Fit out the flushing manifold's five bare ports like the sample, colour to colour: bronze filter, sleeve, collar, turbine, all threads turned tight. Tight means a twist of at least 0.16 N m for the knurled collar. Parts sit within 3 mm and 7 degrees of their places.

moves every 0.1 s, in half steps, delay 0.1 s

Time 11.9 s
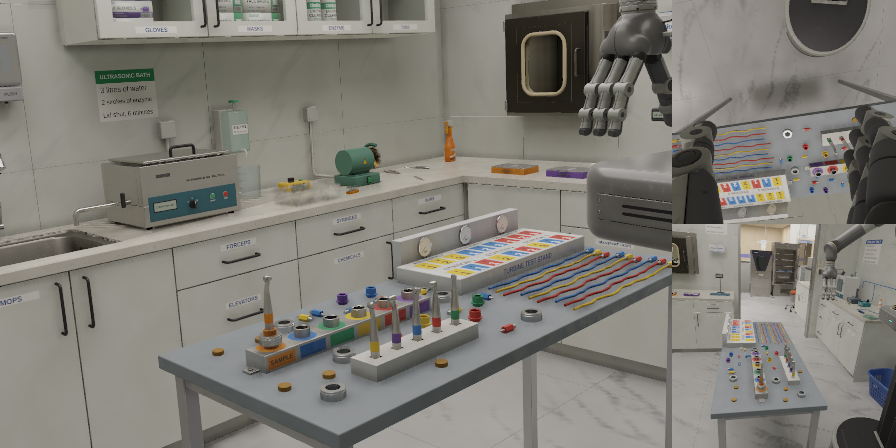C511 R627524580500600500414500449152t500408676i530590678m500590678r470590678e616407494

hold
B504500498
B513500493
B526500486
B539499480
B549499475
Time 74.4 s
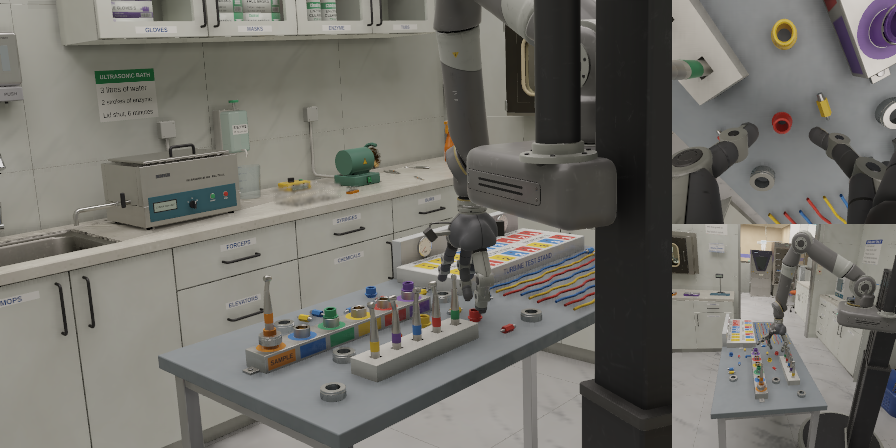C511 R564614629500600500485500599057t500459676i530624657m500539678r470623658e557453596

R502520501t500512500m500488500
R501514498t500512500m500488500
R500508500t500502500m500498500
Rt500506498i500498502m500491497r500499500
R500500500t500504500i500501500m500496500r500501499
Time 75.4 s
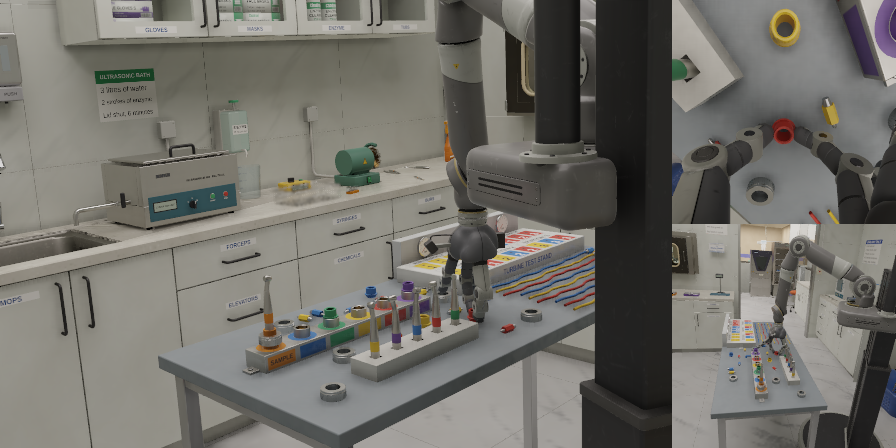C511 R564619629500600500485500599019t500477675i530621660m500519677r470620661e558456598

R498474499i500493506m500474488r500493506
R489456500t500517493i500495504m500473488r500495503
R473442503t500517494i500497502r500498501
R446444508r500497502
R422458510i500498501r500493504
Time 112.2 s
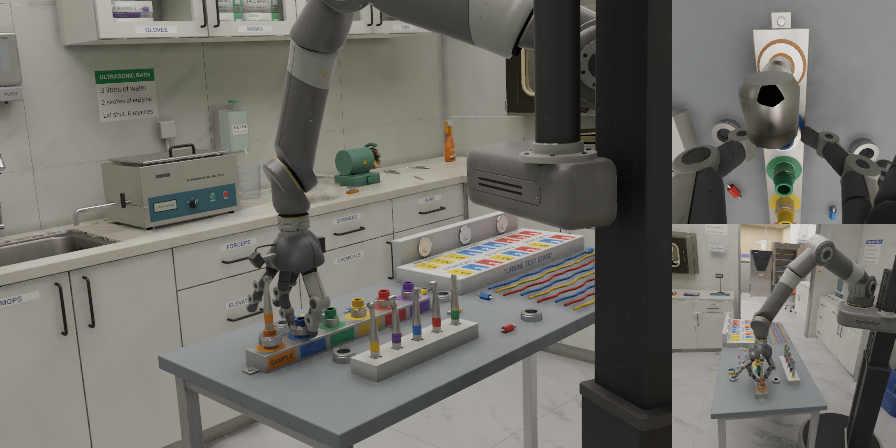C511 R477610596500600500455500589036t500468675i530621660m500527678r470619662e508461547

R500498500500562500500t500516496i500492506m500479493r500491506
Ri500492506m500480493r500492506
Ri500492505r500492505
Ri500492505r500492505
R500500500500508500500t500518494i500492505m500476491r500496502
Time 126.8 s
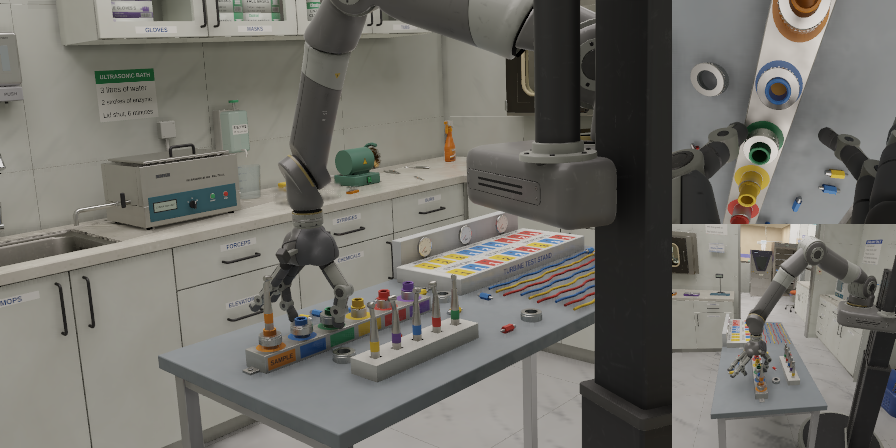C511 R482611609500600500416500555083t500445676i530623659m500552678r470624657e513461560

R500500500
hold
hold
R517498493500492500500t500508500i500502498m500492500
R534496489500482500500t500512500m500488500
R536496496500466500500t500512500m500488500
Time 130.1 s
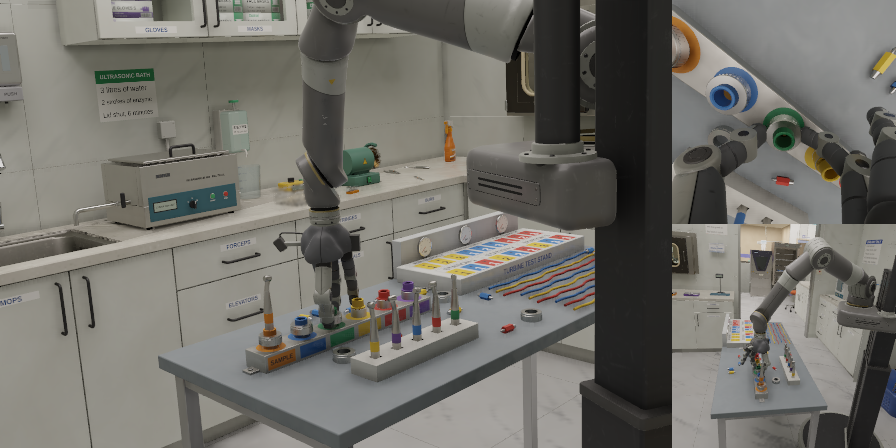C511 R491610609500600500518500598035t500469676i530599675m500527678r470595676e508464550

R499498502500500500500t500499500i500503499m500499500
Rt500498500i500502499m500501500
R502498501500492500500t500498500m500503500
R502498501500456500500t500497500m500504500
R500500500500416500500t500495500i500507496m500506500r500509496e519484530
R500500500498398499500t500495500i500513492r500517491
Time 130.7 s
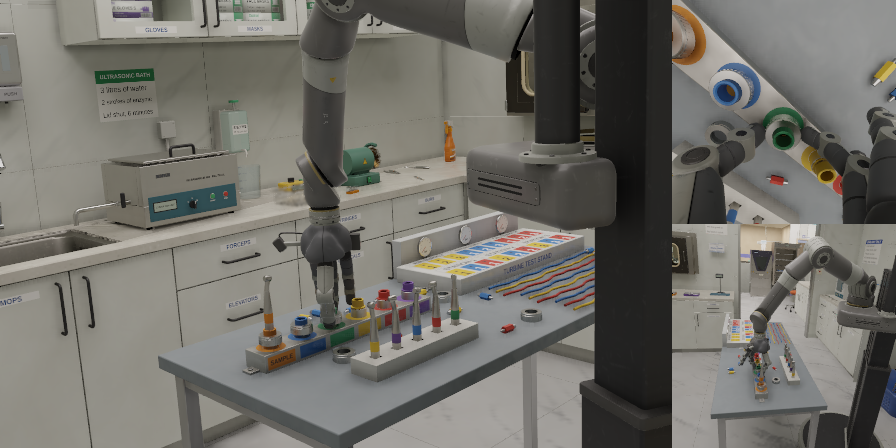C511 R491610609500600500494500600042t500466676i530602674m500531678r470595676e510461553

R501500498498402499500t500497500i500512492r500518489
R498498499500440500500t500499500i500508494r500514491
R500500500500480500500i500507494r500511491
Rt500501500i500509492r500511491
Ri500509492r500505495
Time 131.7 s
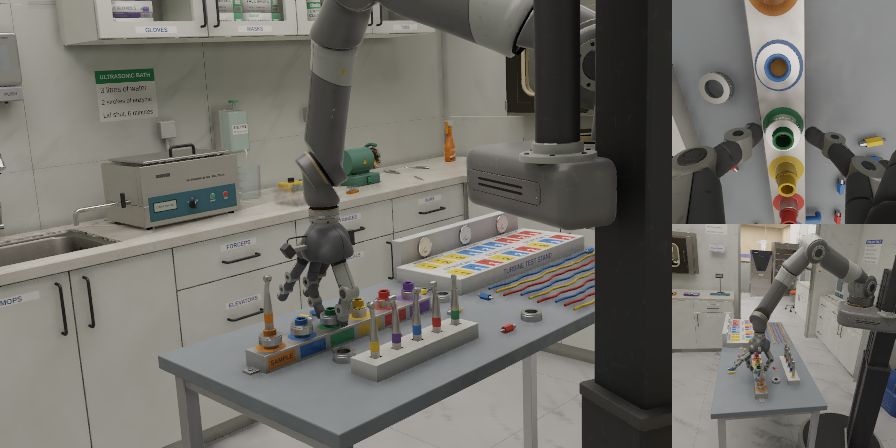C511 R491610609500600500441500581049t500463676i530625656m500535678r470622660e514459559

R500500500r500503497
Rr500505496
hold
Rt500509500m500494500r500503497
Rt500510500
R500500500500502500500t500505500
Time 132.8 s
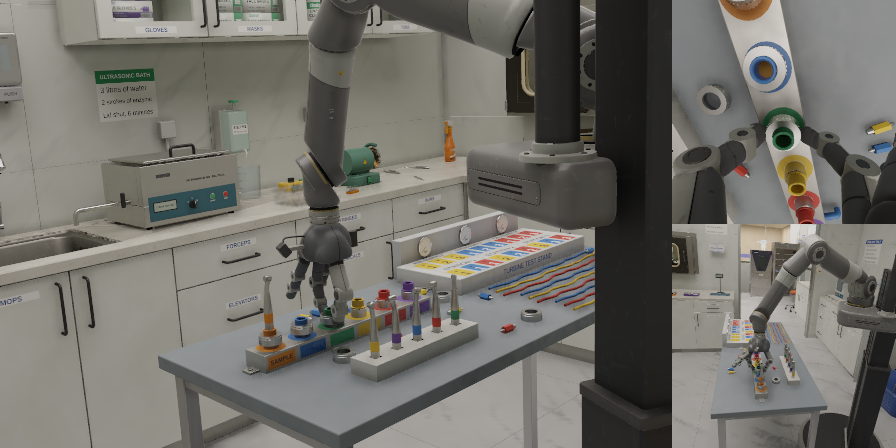C511 R491610609500600500474500597036t500469676i530623659m500528678r470622659e510462553

R498500499500582500500t500522493i500492506r500492506
R493498502502540501500i500492506r500492506
Ri500492506r500492505
Ri500492505r500492505
Ri500492505m500471488r500492505
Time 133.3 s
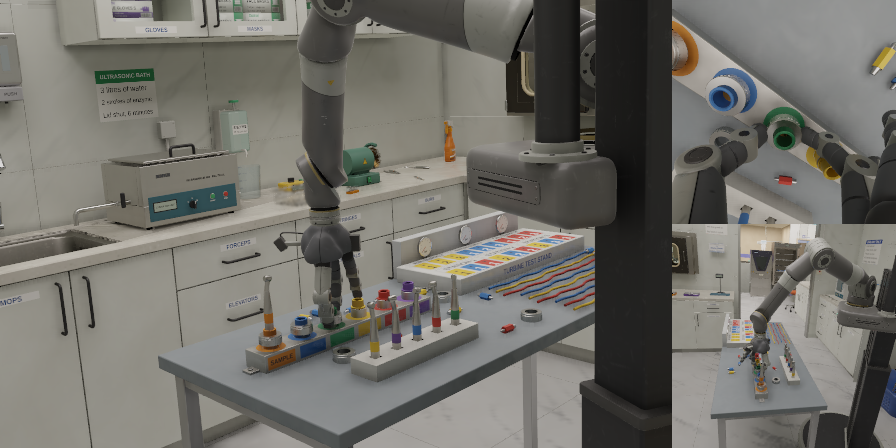C511 R491610609500600500522500598034t500470676i530611668m500528678r470610668e507464549

R499498502t500511497i500498501m500485495r500499501
Rt500501500i500505497m500499500r500504497
R499496502t500498500m500501500
Rt500497500m500502500
R500490500t500497500m500503500r500502499
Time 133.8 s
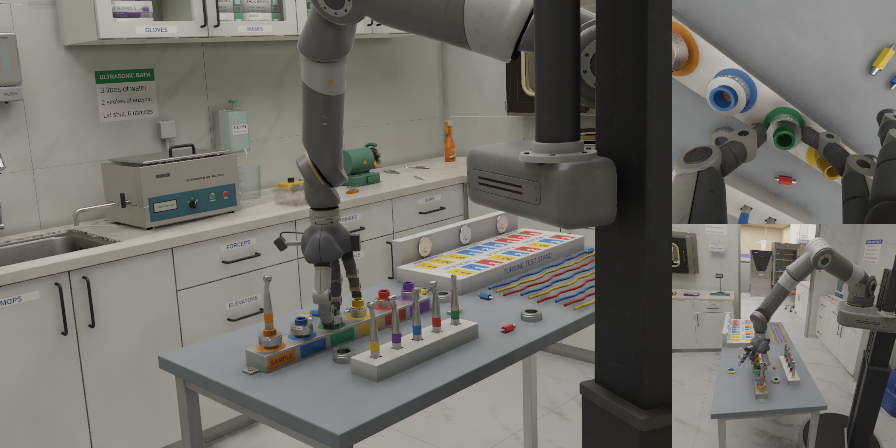C511 R491610609500600500522500598038t500468676i530611668m500530678r470609668e507464549

R500476500t500493500i500504497m500508500r500505497
R502456501500496500500t500484500i500508494m500516500r500508495
R504436499500492500500i500510492r500510493
R511422500498478499500i500509493m500510500r500509493
R520416499498454499500i500506495r500506495
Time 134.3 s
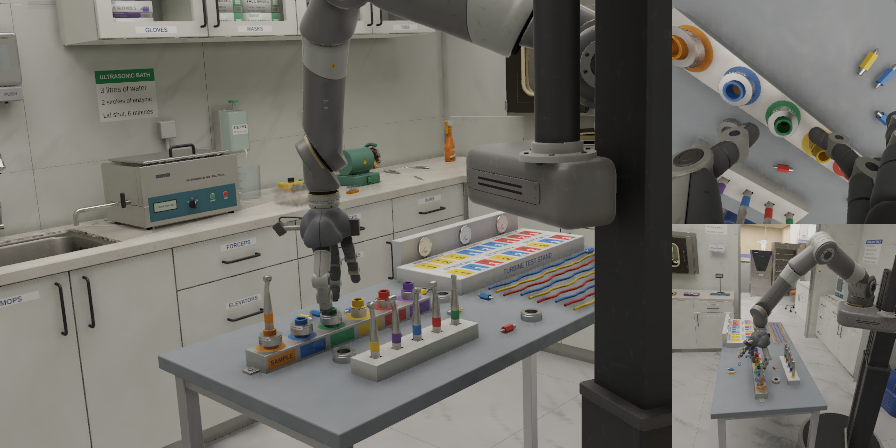C511 R491598609500600501516500599067t500454676i530620661m500544678r470619662e512453546

R536422496500430500500r500504497
R552438491501412498500i500501499e558428510
R559464483499404497500r500501499e557442519
R560494475499402497500e556456533
R552524468498400499500r500502498e545474540
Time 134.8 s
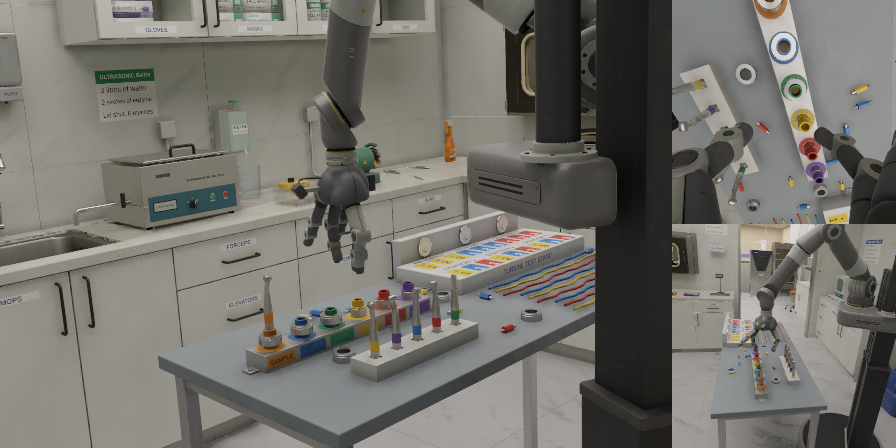C511 R503582606500600501443499582072t500451676i530624658m500546678r470623659e528434550

R537546458498400499500
R516560450501402498500
R493566449500402500500
R475566451498402499500
R463562455500402500500
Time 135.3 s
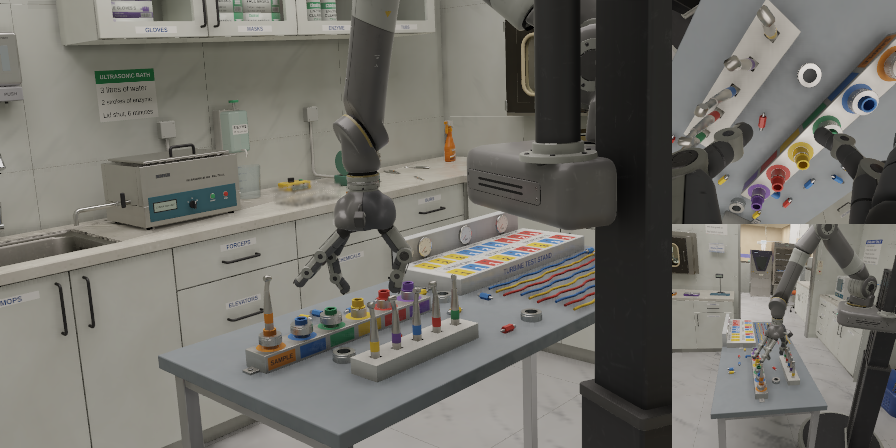C511 R508597593500600500400500500072t500451676i530624657m500546678r470623659e530438562

R456558458500404500500
R452552463500410500500
R461544473499430502500
R476534485499454502500
R489520494499476502500
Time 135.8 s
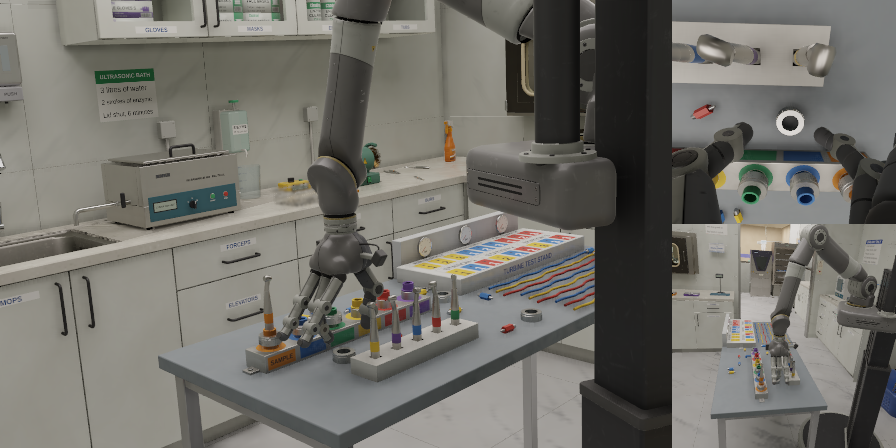C511 R497612584500600500431500427072t500451676i530624657m500546678r470623659e523450565

R498508499500492500500
hold
hold
R500514500t500504500m500496500r500502498
R500528500t500512500m500488500
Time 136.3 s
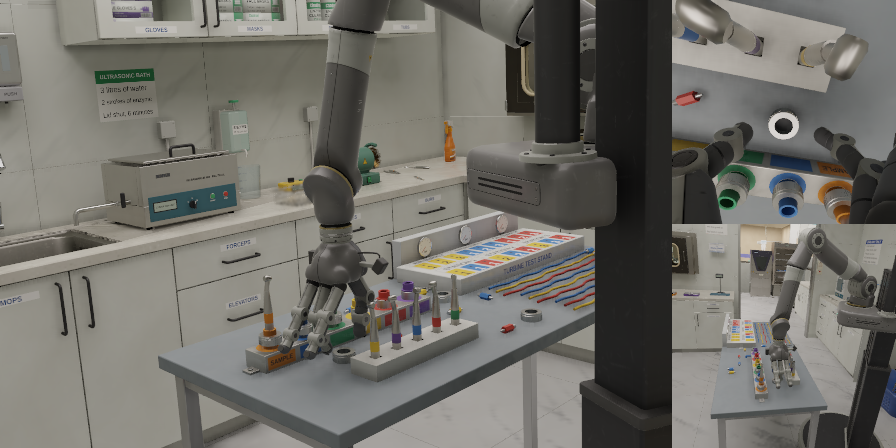C511 R496614584500600500437500423072t500451676i530624657m500546678r470623659e522452566

R500528500t500512500m500488500
R498520499t500512500m500488500
R500512500t500512500m500489500
R500506500t500506499i500499501m500492498r500502498
Rt500503500i500500499m500497500r500503497
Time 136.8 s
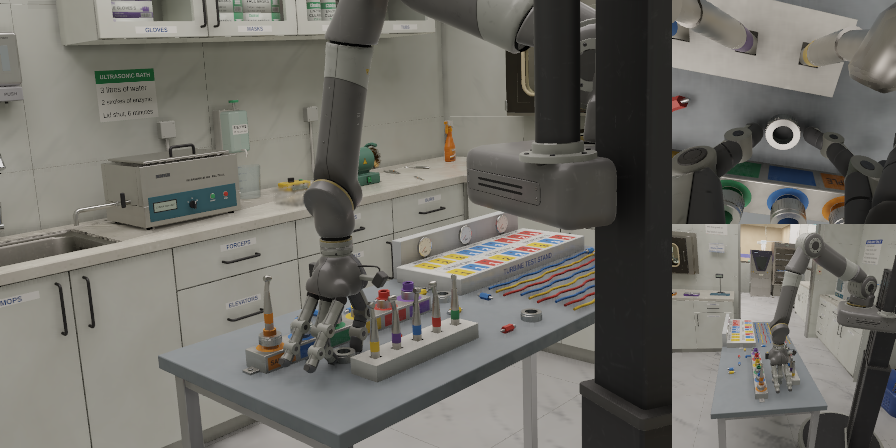C511 R496620584501600500436500423041t500466676i530624657m500530678r470622660e520456567

Rt500504499i500499500m500495499
Rt500511497i500496504m500485496r500500499
Rt500518495i500494505m500474491r500497503
R500498500t500518494i500492506m500473490r500494505
R500494500t500517495i500492506m500475491r500493505
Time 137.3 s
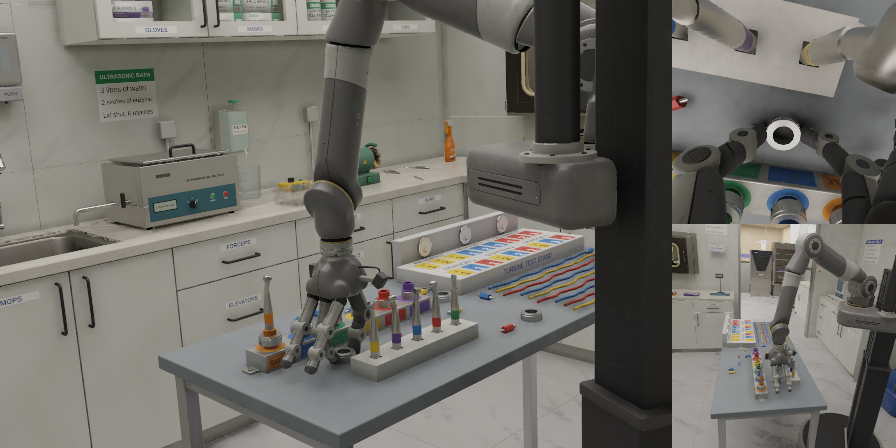C511 R496620583500600500436500423035t500469676i530619661m500527678r470617663e520456567

R502484501t500515496i500492506m500478493r500493505
R501470503t500513496i500492505m500480493r500494504
R503448514t500512497i500492505m500481494r500494504
R508432531t500511497i500492505m500483494r500494504e534448495
R515436559500506500500t500510497i500492505m500484495r500494503e539458510
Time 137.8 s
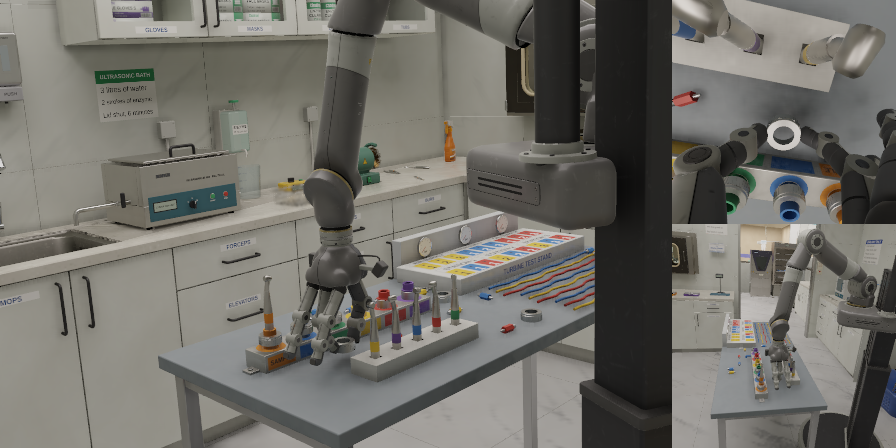C511 R497611586500600500436500423035t500469675i530607669m500527678r470608670e525447566

R519450583500518500500i500492505e542474526
R520466599500544500500i500492504r500497501e531492531
R520476599500568500500m500485495r500495502e519502524
R519482594500580500500t500509498r500494503e508510520
R520490586500582500500i500497501r500494503e500516517
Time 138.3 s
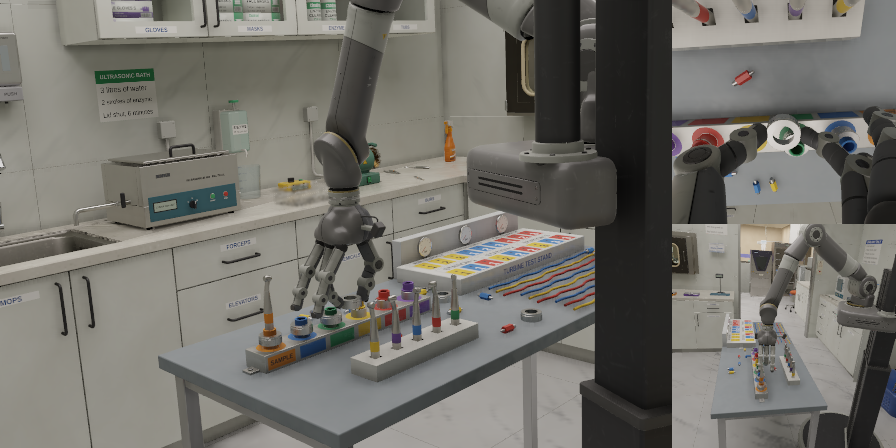C511 R502600610500600500411500454035t500469675i530597676m500528678r470601674e533445573

R514500562500570500500e492520510
R509506535500554500500
R502506513500530500500
R499502504502510501500
R502500501
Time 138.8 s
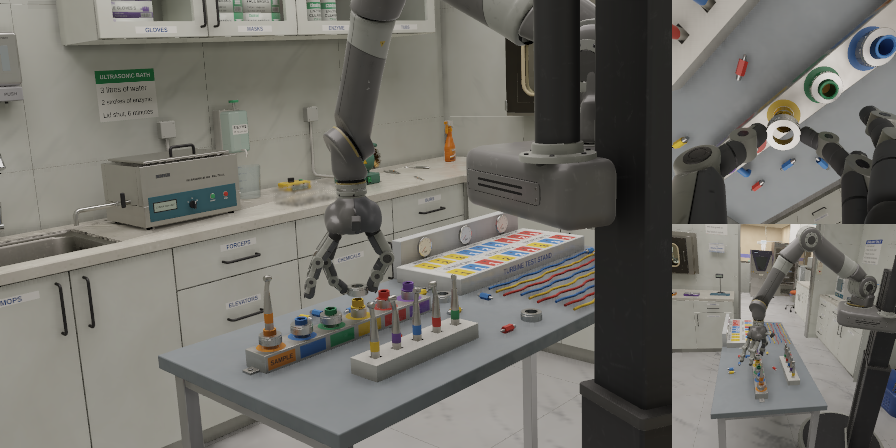C511 R504600622500600499400500503035t500469676i530594676m500527678r470596676e531449574

hold
R501500498
R501508498
R501516498
R500522500
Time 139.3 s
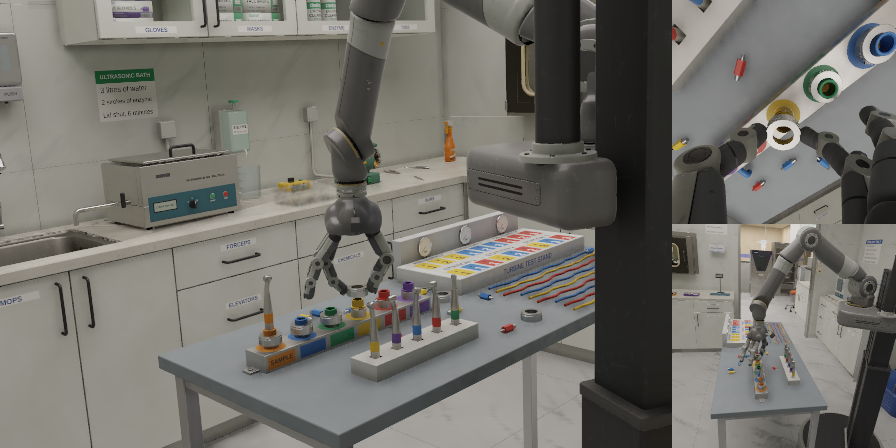C511 R504601621500600500400500502035t500469676i530594676m500527678r470596676e531450575

R500524500
R500522500
R500518500
R500514500
R500512500500506500500
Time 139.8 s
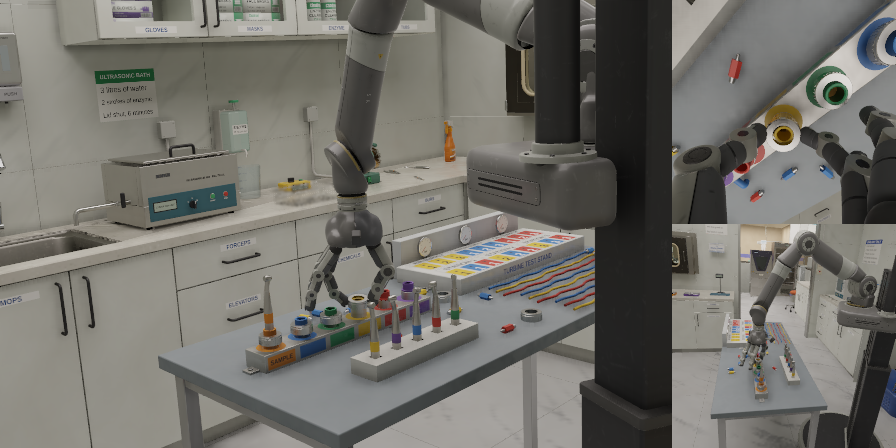C511 R504607621500600500400500502035t500469676i530594676m500527677r470596676e530454577

R502506501500544500500t500511497r500498500
R502500501500578500500
R502500501500558500500
R500500500500520500500
hold
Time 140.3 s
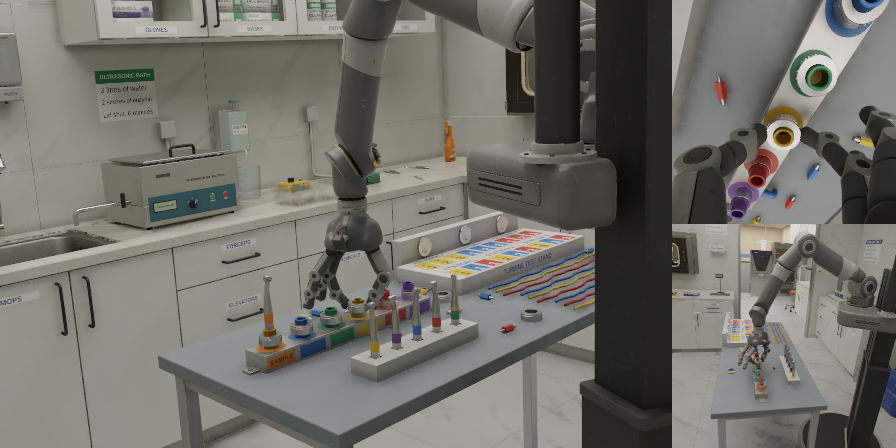C511 R504608622500600500409500542035t500469676i530594676m500527678r470594676e526455574

R500500500500500500500
R500500500500502500500t500508498m500488497
R500500500500508500500t500503499m500496499
R502502501500516500500t500499500m500501500
R502502501500520500500t500498500m500502500
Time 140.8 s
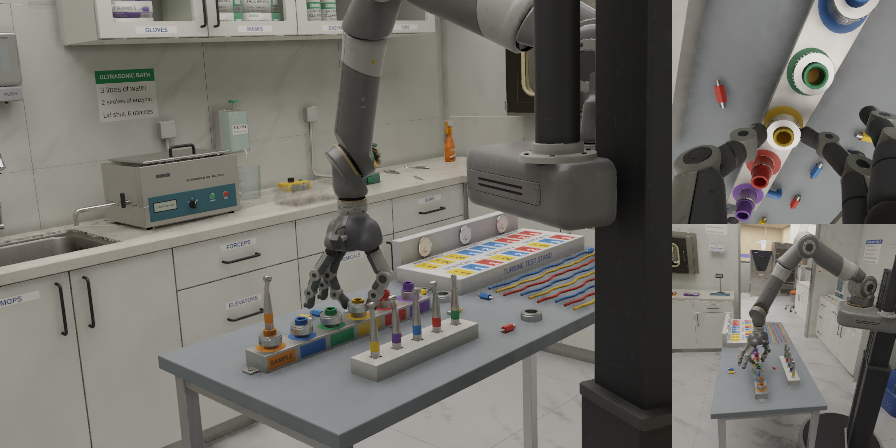C511 R504608622500600500411500546037t500468676i530594676m500528678r470594676e526456574

R498502499500516500500t500496500m500503500
R482504491500510500500t500495500m500503500e479510482
R463506484t500487500i500514493m500512500r500513493e473514475
R446504491t500477499i500517491m500519500r500517491
R440502508t500476499i500517490m500518500r500522488
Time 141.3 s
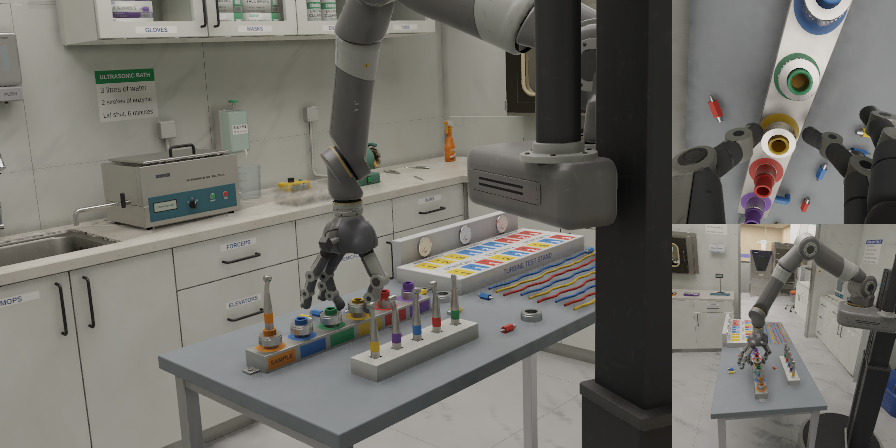C511 R499610620500600500417500555054t500459676i530601673m500536678r470600673e520459569

R442500526t500481499i500516489r500515491
R452502538t500496500i500514490r500512491
R468500548t500503500i500511492r500507494
R488498557t500509501i500506495r500505496
R514500560t500508500r500505496
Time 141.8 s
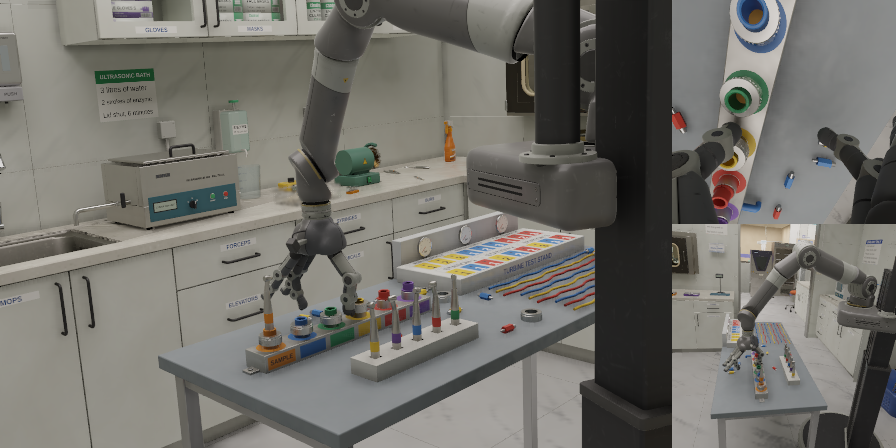C511 R485610627500600499417500556086t500442675i530623658m500551678r470619662e517468570

R537502552t500504500r500504496
R547502530t500501500i500502498
R549500511t500498501r500503497
R550500492t500496501r500505496
R547502475t500494501r500503497
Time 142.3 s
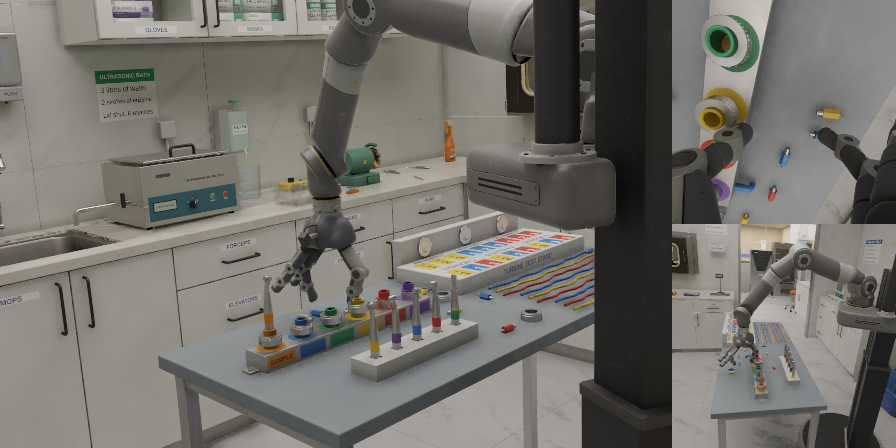C511 R494610637500600500417500555076t500452676i530623659m500551678r470621660e522466577

R532502458t500493500r500503497
R516502449t500493500
R494500445t500494500e485482471
R476500449e478492467
R462500463
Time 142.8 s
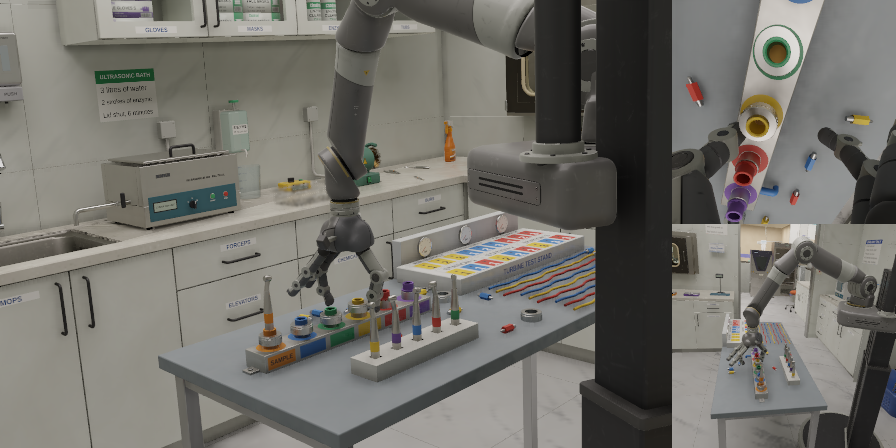C511 R499610626500600500416500555086t500442676i530623659m500551678r470625657e521460572

R456500480t500503500
R456500499t500504500
R459500519t500506500
R469500533t500507499
R481500546
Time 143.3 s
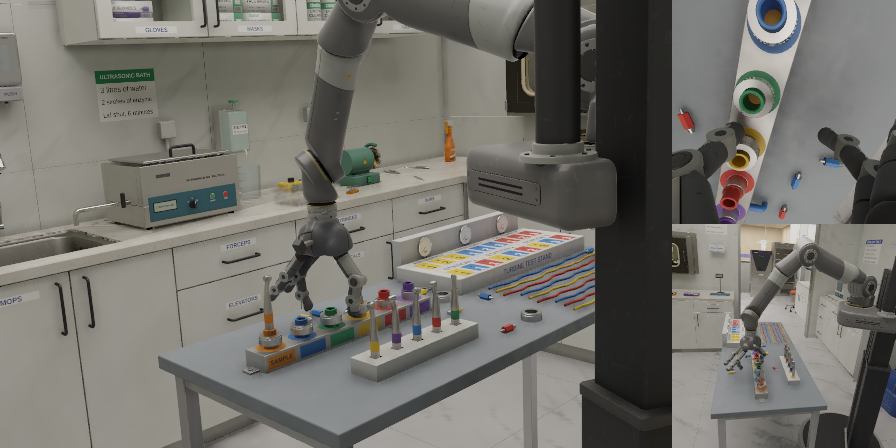C511 R487610624500600500417500555086t500442676i530623659m500551678r470625657e517465569

R501500549t500505499
R519500552t500503500
R534502540
R546502525t500498501
R550502508t500496501
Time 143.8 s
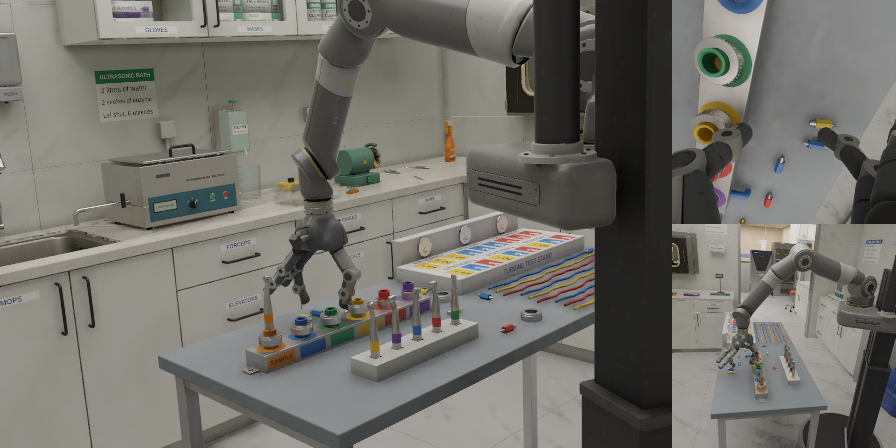C511 R490610636500600500417500555077t500451675i530623659m500551678r470625657e520468575

R551502489t500495501
R543502471t500494501
R529502455t500493500
R514502443t500493500
R500500441e489480473
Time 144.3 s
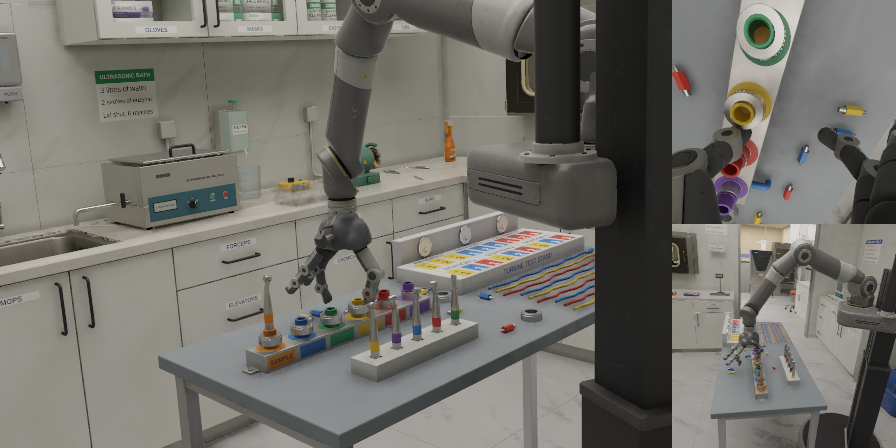C511 R501610631500600500416500555082t500446676i530623659m500551678r470625657e523461575

R497500463
Rt500501500
Rt500502500
Rt500503500
R497500497
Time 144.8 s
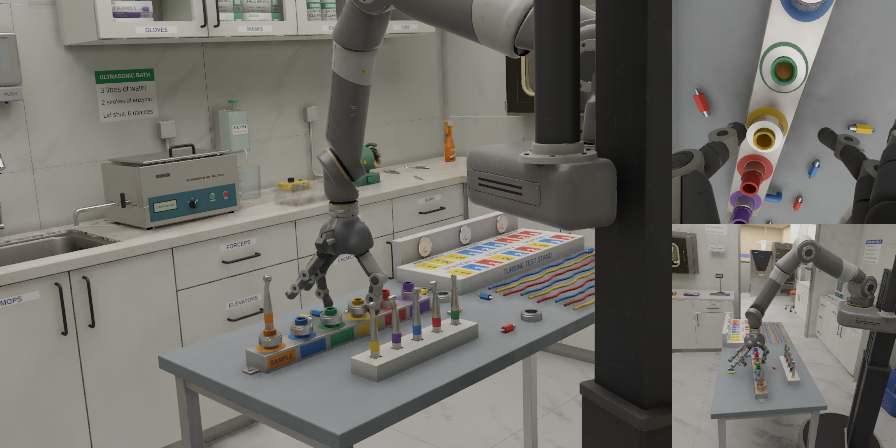C511 R500610625500600500416500555084t500444676i530623659m500551678r470625657e522460572

R481500489
R462500482
R450498490
R449498505t500503500
R458500523t500504500
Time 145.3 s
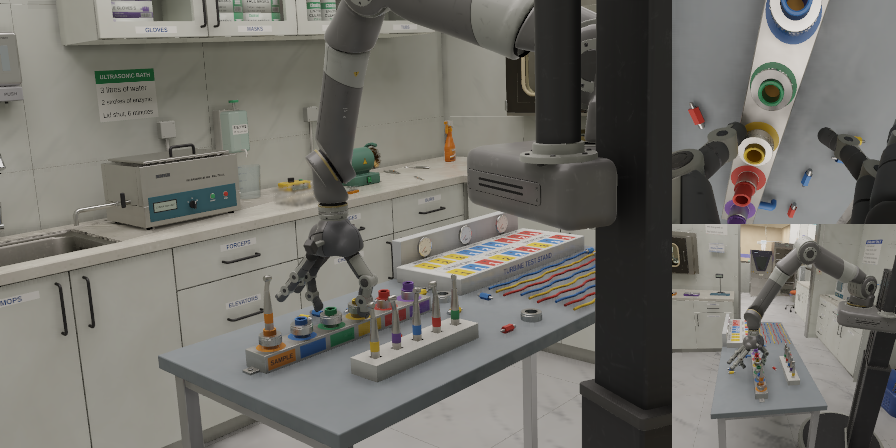C511 R492610622500600500417500555085t500443676i530623659m500551678r470625657e518463569

R469500538t500505500
R484498550t500506500
R502500554t500504500
R524500551
R539502540
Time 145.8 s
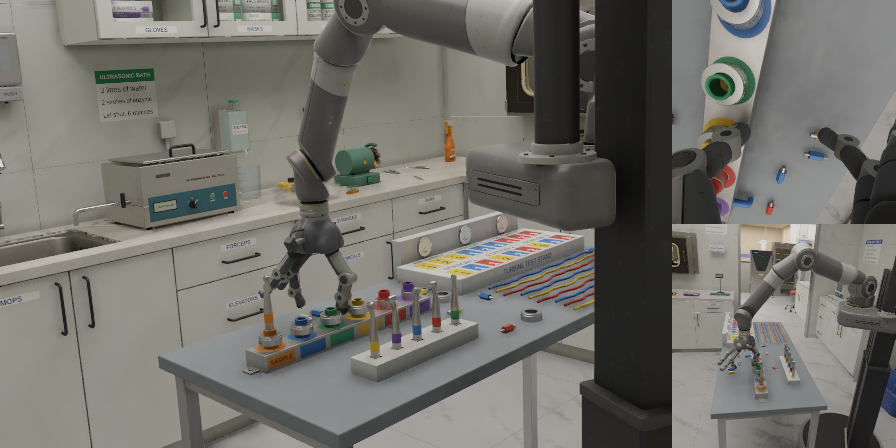C511 R486610632500600500417500556078t500450676i530623659m500551678r470625657e518469573

R548502521t500497500
R550500503t500495500
R547500483t500494500
R542502466t500493500
R525502454t500492500e498476482
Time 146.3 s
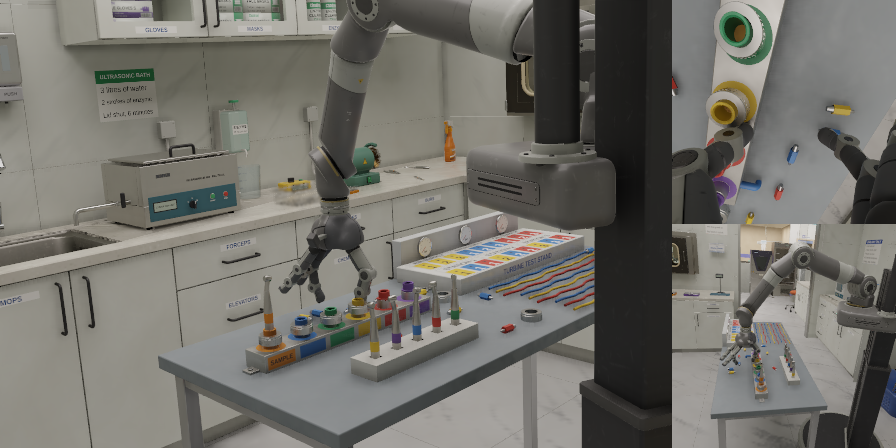C511 R498610635500600500416499555077t500451676i530623659m500551678r470625657e523464577

R505500446t500493500e488480474
R485500448
R471500458
R459500472t500502500
R455500490t500503500
